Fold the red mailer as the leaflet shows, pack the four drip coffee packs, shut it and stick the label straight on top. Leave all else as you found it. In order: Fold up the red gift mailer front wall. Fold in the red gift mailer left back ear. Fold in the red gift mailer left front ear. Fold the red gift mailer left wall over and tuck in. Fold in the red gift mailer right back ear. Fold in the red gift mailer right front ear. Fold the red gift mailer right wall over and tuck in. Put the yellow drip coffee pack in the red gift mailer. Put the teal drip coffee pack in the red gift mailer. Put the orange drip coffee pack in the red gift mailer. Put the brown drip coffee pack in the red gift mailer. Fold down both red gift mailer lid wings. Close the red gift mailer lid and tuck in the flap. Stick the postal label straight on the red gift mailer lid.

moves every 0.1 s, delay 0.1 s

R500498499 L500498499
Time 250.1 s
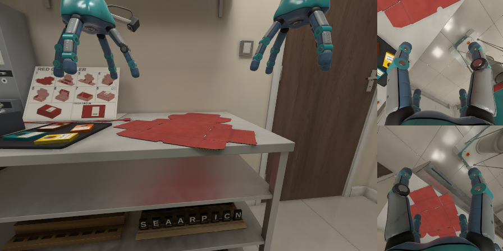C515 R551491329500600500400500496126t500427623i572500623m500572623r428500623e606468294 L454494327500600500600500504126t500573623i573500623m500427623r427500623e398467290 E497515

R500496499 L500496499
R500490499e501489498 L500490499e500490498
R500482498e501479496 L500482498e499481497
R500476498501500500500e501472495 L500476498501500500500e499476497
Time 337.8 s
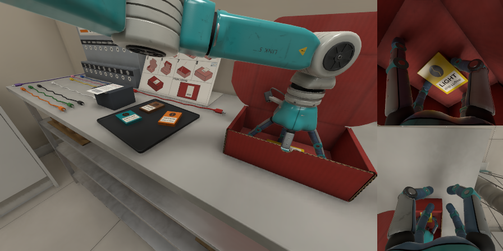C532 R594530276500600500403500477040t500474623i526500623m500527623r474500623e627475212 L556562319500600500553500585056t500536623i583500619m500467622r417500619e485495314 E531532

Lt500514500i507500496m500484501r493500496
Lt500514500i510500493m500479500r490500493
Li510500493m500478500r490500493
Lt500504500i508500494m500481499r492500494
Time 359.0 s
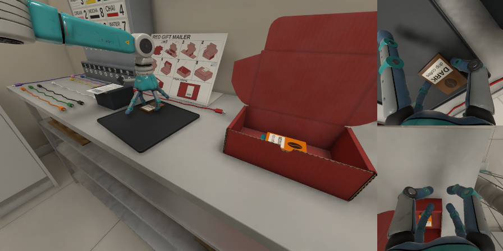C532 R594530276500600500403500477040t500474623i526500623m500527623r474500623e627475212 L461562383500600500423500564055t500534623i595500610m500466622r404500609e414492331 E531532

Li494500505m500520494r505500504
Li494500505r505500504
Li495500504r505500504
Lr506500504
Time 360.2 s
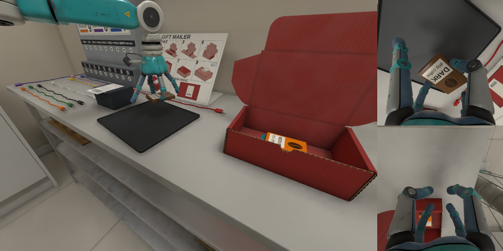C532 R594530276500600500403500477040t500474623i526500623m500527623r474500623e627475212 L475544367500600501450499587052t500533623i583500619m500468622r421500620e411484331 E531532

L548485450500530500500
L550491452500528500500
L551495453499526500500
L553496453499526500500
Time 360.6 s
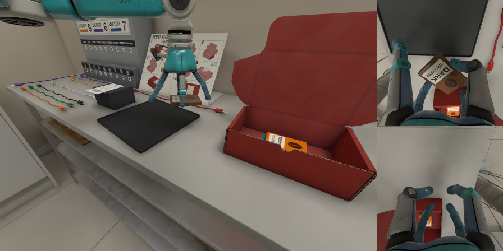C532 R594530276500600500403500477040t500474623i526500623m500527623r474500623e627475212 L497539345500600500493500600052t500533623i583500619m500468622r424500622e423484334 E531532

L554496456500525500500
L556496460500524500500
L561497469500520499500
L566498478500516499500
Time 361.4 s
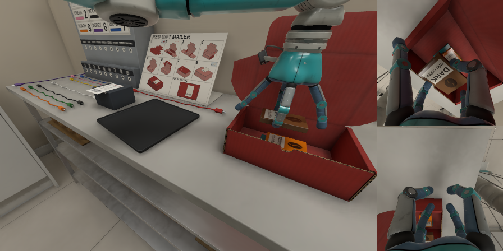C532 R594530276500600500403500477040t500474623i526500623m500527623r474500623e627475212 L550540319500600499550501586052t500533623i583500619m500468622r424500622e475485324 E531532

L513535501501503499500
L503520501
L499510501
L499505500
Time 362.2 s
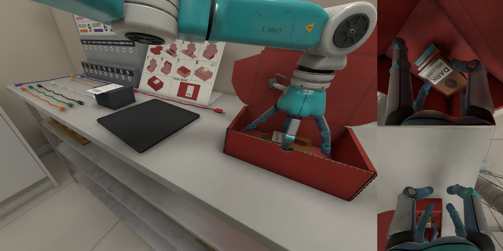C532 R594530276500600500403500477040t500474623i526500623m500527623r474500623e627475212 L556554319500600500554500584052t500533623i583500619m500468622r424500622e484491316 E531532

Lt500501500m500499500r499500500
Lt500502500m500498500r499500500
Lt500503500m500497500
Lt500504500i499500501m500496500
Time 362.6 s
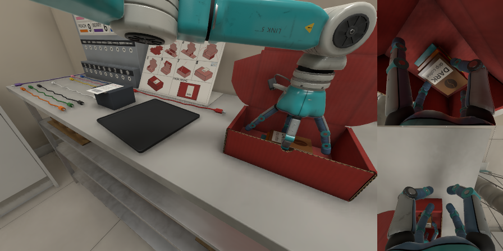C532 R594530276500600500403500477040t500474623i526500623m500527623r474500623e627475212 L556554319500600500554500584056t500535623i583500619m500465622r423500622e484491316 E531532

Lt500512500i506500496m500487500r491500495
Lt500514501i509500494m500486501r486500492
Lt500511500i507500495m500488501r486500491
Lr488500491
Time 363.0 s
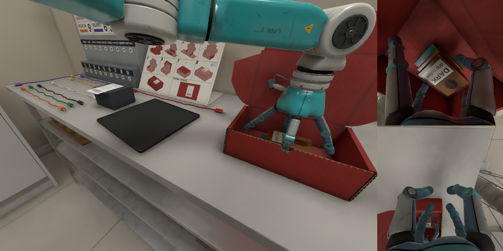C532 R594530276500600500403500477040t500474623i526500623m500527623r474500623e627475212 L556554319500600500554500584080t500547623i588500615m500454623r414500617e484491316 E531532

Li503500497r495500496
Lt500501500i504500497
Lr498500498
Lr497500497
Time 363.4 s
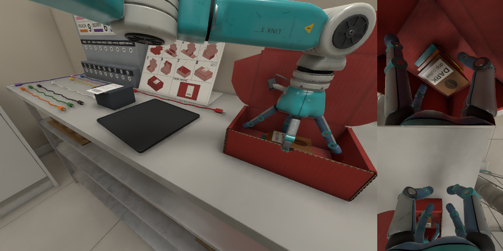C532 R594530276500600500403500477040t500474623i526500623m500527623r474500623e627475212 L556554319500600500554500584087t500550623i591500613m500450623r408500612e484491316 E531532

L500497499i503500497r497500497
L500490499i503500497r494500494
L497480499i503500497
L488464496
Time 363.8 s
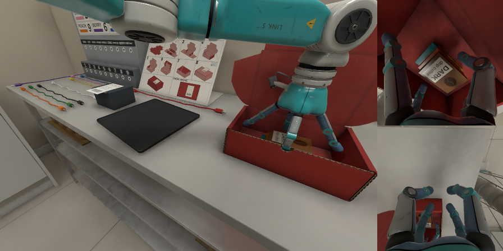C532 R594530276500600500403500477040t500474623i526500623m500527623r474500623e627475212 L556551319500600500554500584087t500551623i592500612m500450623r408500612e484490316 E531532

L476451494i506500495r497500497
L461453496500503500500r497500497
L449463501500508501500i503500497
L443474512499515501500i502500498
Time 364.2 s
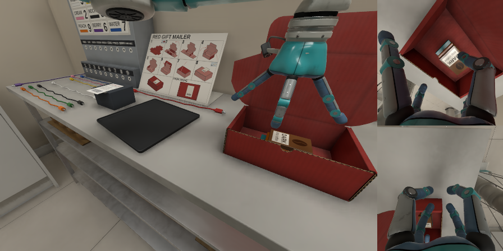C532 R594530276500600500403500477040t500474623i526500623m500527623r474500623e627475212 L543533318501600501557499582087t500551623i595500609m500450623r407500612e474483325 E531532

L442481522499521501500
L442484526499524501500i503500497
L446485524499523501500i503500497
L466490514500514500500
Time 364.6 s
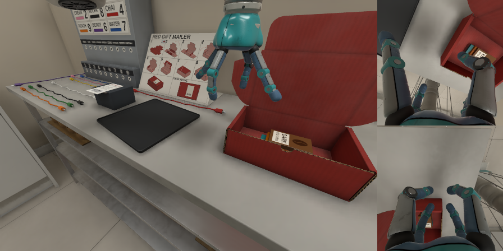C532 R594530276500600500403500477040t500474623i526500623m500527623r474500623e627475212 L518525327500600500579500561087t500551623i594500610m500450623r407500612e449478334 E531532

L489496504500505500500i502500498
L500499500
hold
hold
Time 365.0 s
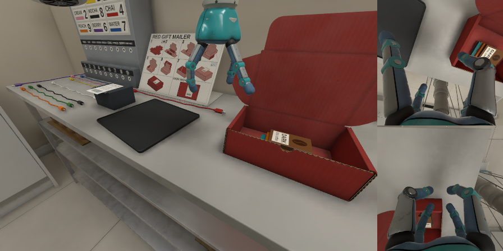C532 R594530276500600500403500477040t500474623i526500623m500527623r474500623e627475212 L512524330500600500584500554087t500551623i594500611m500450623r407500612e440476336 E531532

hold
Lt500501500i501500499m500498500r498500498
Lt500507501i496500503m500493501r503500502
Lt500513502i488500508m500485501r511500507
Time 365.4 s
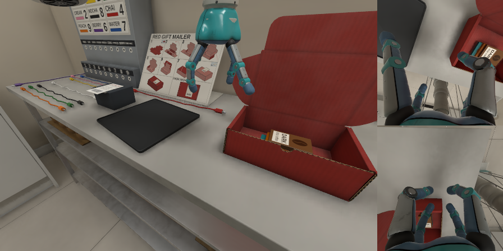C532 R594530276500600500403500477040t500474623i526500623m500527623r474500623e627475212 L512524330500600500584500554088t500551623i593500611m500449623r408500612e441476336 E531532

Lt500516501i482500510m500481500r516500509
Lt500514499i485500508m500484499r515500507
Lt500510498i490500504
Lm500496499r504500501
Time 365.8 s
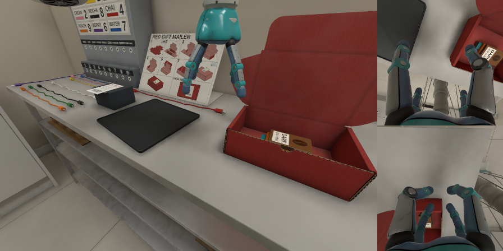C532 R594530276500600500403500477040t500474623i526500623m500527623r474500623e627475212 L513524330500600500584500554126t500569624i575500623m500430624r426500623e441476336 E531532

hold
Lt500501500
E491500
E468500
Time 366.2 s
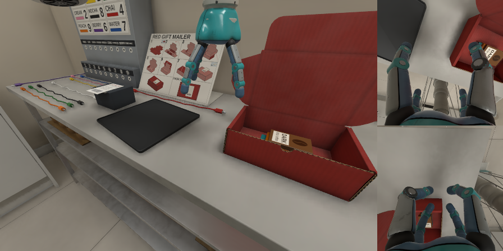C532 R593530276500600500403500477040t500474623i526500623m500527623r474500623e627475212 L512524330500600500584500554126t500573623i573500623m500427623r427500623e440476335 E531532

E438500
E415500
E412500
E432500
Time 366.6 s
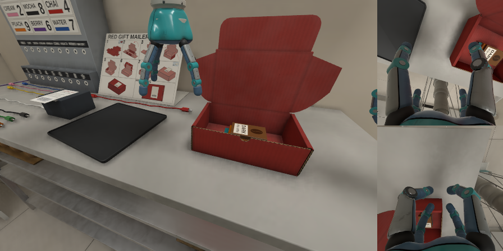C532 R578530299500600500412500452040t500474623i526500623m500527623r474500623e627475247 L485524330500600500567500574126t500573623i573500623m500427623r427500623e414476316 E516532

hold
hold
hold
hold
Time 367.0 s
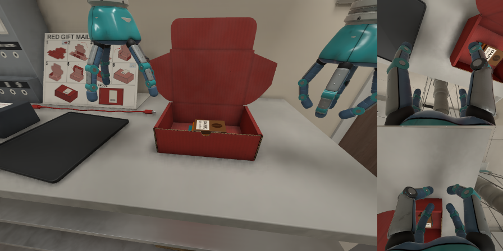C532 R563530312500600500422500437040t500474623i526500623m500527623r474500623e621475269 L467524326500600500553500585126t500573623i573500623m500427623r427500623e400476300 E506532

hold
hold
hold
R501496502501491501500t500492500i508500500m500508500r492500500 L495496504500503499500t500491500i492500500m500509500r509500500
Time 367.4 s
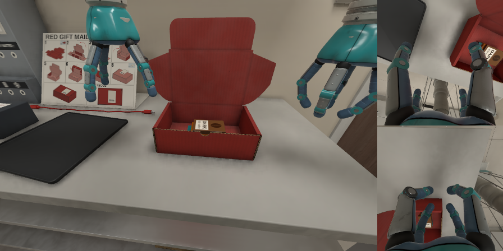C532 R563530313500600500422500437040t500474623i526500623m500527623r474500623e621475270 L467524326500600500552500585126t500573623i573500623m500427623r427500623e399476299 E506532

R502493506502482502500t500489500i511500500m500511500r489500500 L490494509500505497500t500488500i488500500m500512500r512500500
R503492508502479502500t500490500 L489494510500506496500t500489500i489500500m500512500r512500500
R503493507502478501500 L489495510500507496500t500491499i489500499m500511499r511500499
R504493507502478501500 L489494510500507496500t500493500i489500500m500511500r511500500
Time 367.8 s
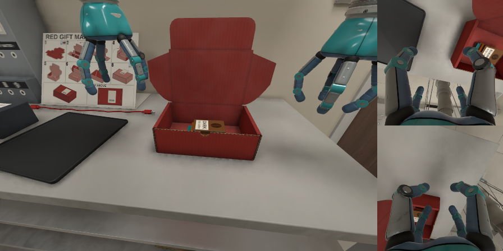C532 R564527316497600502441500419059t500463623i536500623m500536623r464500623e622475269 L463522330505600500559498581108t500561623i561500623m500439623r440500623e397476298 E506532

R503492507502479502500 L489494510501506496500i489500500m500512500r512500500
R503492507502479502500 L489494510501506496500t500495500i488500500m500512500r512500500
R503493507502479502500 L489494510500506497500t500494500i488500500m500512500r512500500
R503493507502479502500 L490494511500506497500t500492500i488500500m500511500r511500500
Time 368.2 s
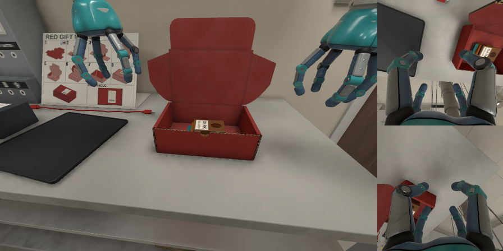C532 R565525319494600504470502404062t500462623i537500623m500538623r463500623e622474269 L458520335511599500566493575088t500554623i548500623m500453623r453500623e393476296 E506532

R504493507502479502500 L491494511500506496500t500491500i495500500m500505500r505500500
R503492507502478502500 L492495512500505497500t500491500i495500500m500505500r505500500
R503492508503478502500 L494495513500505497500t500492500
R503493508503479502500 L497494514501504498500t500499500i496500500m500504500r504500500
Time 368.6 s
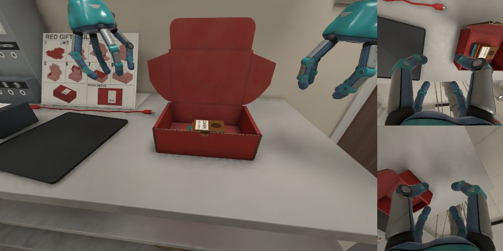C532 R567522323490599504503504400062t500462623i537500623m500538623r463500623e622473269 L454518340515599498572490569070t500544623i540500623m500460623r461500623e391475295 E506532

R503493508502479502500 L499495515501503499500t500495499i489500498m500511498r511500498
R503492509502479501500 L501496515t500499500i498500500m500502500r502500500
R503492511502479501500 L502497514500501499500t500492499i492500498m500508498r508500498
R502492514502478502500 L504497514t500498501i505500501m500495501r495500501
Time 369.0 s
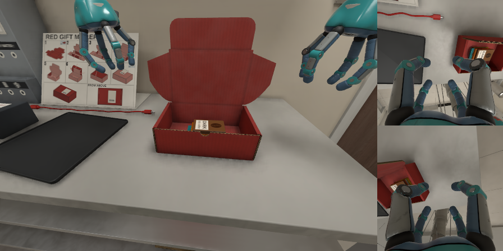C532 R568519327486599503534508406062t500462623i537500623m500538623r463500623e621473269 L454517347517599498574489566059t500540623i533500623m500467623r467500623e394475297 E506532

R501492518502479502500 L504497514t500499500
R500492525502485501500 L505497514
R498493531501491501500 L505497514
R496495534501495500500 L504497514i501500500
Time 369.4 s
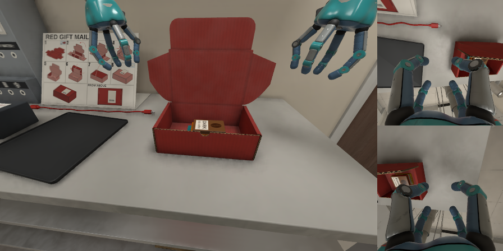C532 R568516337483598501557511419062t500462623i537500623m500538623r463500623e616472274 L456516354518598498574488566061t500538623i537500623m500463623r463500623e400474300 E506532

R496496532 L504497513
R498496519 L503497508
hold
R500499499
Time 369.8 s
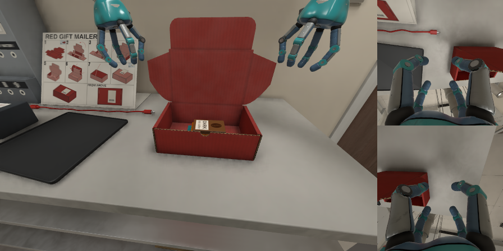C532 R567515348483598501560511421062t500462623i537500623m500538623r463500623e605471281 L458516359518598498574488566062t500538623i538500623m500463623r463500623e406473302 E506532

hold
R498499500t500504500i495500500m500495500r504500500 L501499499t500496500i495500500m500504500r504500500
R489501501t500505500r505500500 L511502499t500495500m500505500r505500500
R480504503t500505500i494500500m500494500r505500500 L521504498i495500500m500505500r505500500
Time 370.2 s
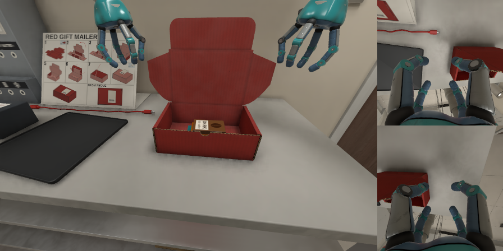C532 R567516348483599502560512420058t500464623i536500623m500536623r464500623e605471281 L459516359518598498574488566059t500537623i536500623m500464623r464500623e406473302 E506532

R476505504t500505500i494500500m500494500r505500500 L525505498t500495500i494500500m500505500r505500500
R476505504499501500500t500505500i494500500m500494500r505500500 L525505499t500495500i494500500m500505500r505500500
R476505504t500505500i494500500m500494500r505500500 L525505498499500500500t500495500i494500500m500505500r505500500
R478505504t500505500i494500500m500494500r505500500 L523505497t500495500i494500500m500505500r505500500
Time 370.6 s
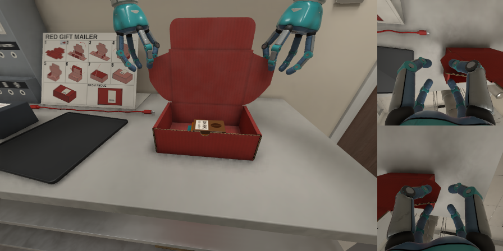C532 R556519350483599501559511420045t500470623i529500623m500529623r470500623e598472285 L470519358518598498574488566047t500530623i530500623m500470623r470500623e413474304 E506532

R486503502501500501500t500505500i494500500m500494500r505500500 L514503498t500495500i494500500m500505500r505500500
R495500499t500505500i494500500m500494500r505500500 L504499499501500499500t500495500i494500500m500505500r505500500
Rt500505500i494500500m500494500r505500500 L501498498t500495500i494500500m500505500r505500500
R500498498501500501500t500505500i494500500m500494500r505500500 L500498498501499499500t500495500i494500500m500505500r505500500
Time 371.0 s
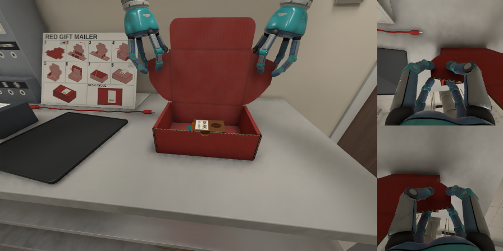C532 R551520351482598501559512420033t500476623i523500624m500523624r475500623e594473287 L475520358518598497574488566036t500525623i523500624m500475623r475500623e418475304 E506532

R500498498t500505500i494500500m500494500r505500500 Lt500495500i494500500m500506500r505500500
R500499498501501501500t500505500i494500500m500494500r505500500 L499499498501500499500t500495500i494500499m500506500r506500500
R500499498t500505500i494500500m500494500r505500500 Lt500495500i493500499m500506500r506500500
R500498498500500501500t500505500i494500500m500494500r505500500 L499499498500500499500t500495500i499500499m500506500r506500500
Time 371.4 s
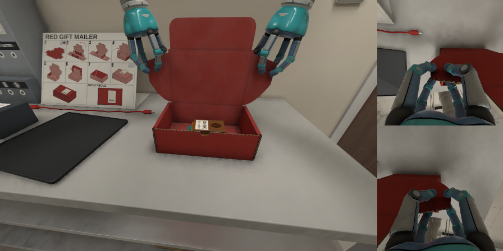C532 R551520351481598503558514420021t500482623i516500624m500517624r480500623e595474286 L475520357519598499574486566024t500519623i518500624m500481624r481500623e417475304 E506532

R500498498501500502500t500505500i494500499m500494499r506500500 L500498498500499498500t500495500m500506500r506500500
Rt500505500i493500499m500493499r506500500 Lt500495500i501500500m500506500r506500500
R501498498t500505500i494500500m500494500r506500500 L500499498501500499500t500495500m500506499r506500499
R500498498501500501500t500505500i496500500m500497500r506500500 L500499498501500499500t500500499m500506499r506500499
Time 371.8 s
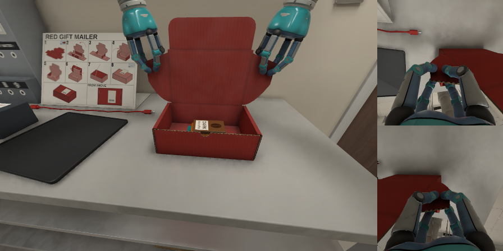C532 R551520351479598504558515420009t500488623i510500624m500510624r486500624e597474285 L475520357521598499573485567012t500513623i517500623m500487624r487500624e415476304 E506532

Rt500505499i500500499m500500499r506500499 Lt500502500m500506500r506500500
R500499497502500501500t500505500r502500499 L499499497502500498500t500502500m500505500r505500500
R500502489509499503500t500503498i492500496m500492496r506500496 L498501489509502495500m500505500r505500500
R500505479517497505500t500507495i484500492m500484492r513500492 L496504480516504492500t500498499i496500498m500504497r504500497e457519486
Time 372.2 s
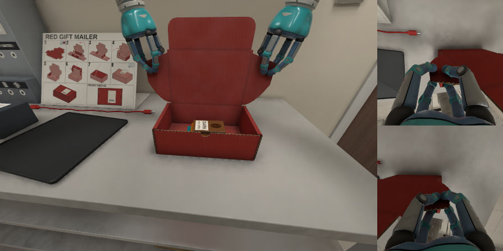C532 R551520350477597507558519421005t500492624i510500624m500511624r489500624e598474284 L474521356524597502573480566008t500514623i517500623m500492624r492500624e413476303 E506532

R499507473521495506500t500512491i478500487m500478487r520500488 L496505474520505489500t500493496i489500495m500511493r511500493e451522480
R499509472523495507500t500514491i479500487 L496507473521505488500t500488493i483500491m500517488r517500488
R499513473524494508500r517500490 L496512474521506488500t500486493i483500491m500519487r519500487
R500518473524492508500t500513492 L497516474521507488500i486500492
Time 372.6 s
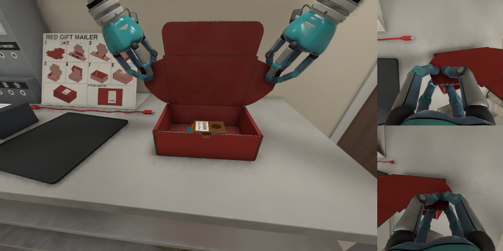C532 R550523340467587536559549436002t500492623i507500623m500508623r492500622e617480273 L473524346540587529571451550004t500511622i511500620m500494622r494500623e393485295 E506532

R499521475523491507500 L497519476521508489500t500489495i488500494
R499523478522491506500 L497522480522509490500t500490494
R499524482522490505500 L497523483522511491500
R499525485522489503500 L497524486521511493500m500519487
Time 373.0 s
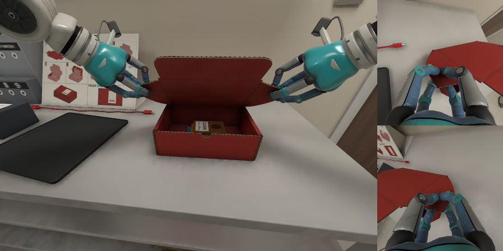C532 R550530331453566559560573466002t500492622i508500623m500508623r492500623e630490257 L472531337558565548565427520003t500510622i511500620m500494623r494500623e378496282 E506532

R499520490515491501500 L498518491514508496500
R499512495505496501500m501480488r519500488
R499500504491504500500 L501499504492496503500t500493496r520500486
R499489512478511498500e490476530 L502487512480489507500
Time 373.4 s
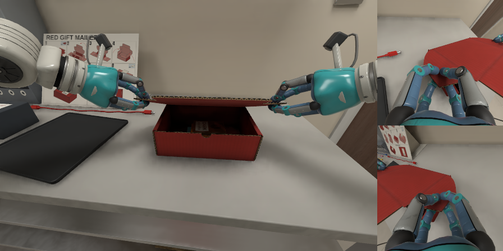C532 R550534328447553566561578486001t500494622i509500623m500508623r491500624e633499247 L472535334566554553563422501001t500509621i512500621m500494623r493500623e372503273 E506532

R499482518472515496500 L503480518473485509500i487500493
R500480521471516495500 L504478522473483510500m500520486
R501480521472517495500m501480487 L504479522475482511500
R501481522473518494500m501480487 L505479522476481511500t500497498i491499495m500517489r517499489
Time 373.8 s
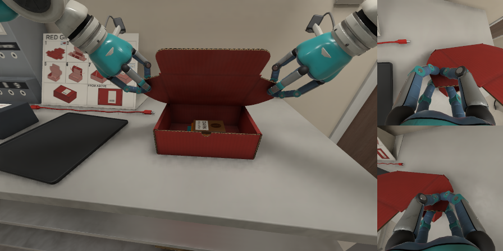C532 R550527335464579550556561444001t500494622i508500623m500508623r492500623e627488261 L473527342545579541567439543001t500509621i511500621m500494623r494500623e382494286 E506532

R499486516478522496500m502480487 L505485515479478507500i491499495r516499489
R496492506484526501500m502480487 L505491505484474502500t500496498i489499494m500518488r518499488
R495495499488529504500i479501487m502480487r518501488 L505495498488472499500t500494497i487499492r520499486
R494496498490529504500i479501486m502480487r518501488 L505496497489471498500i486499492m500519488r520499486
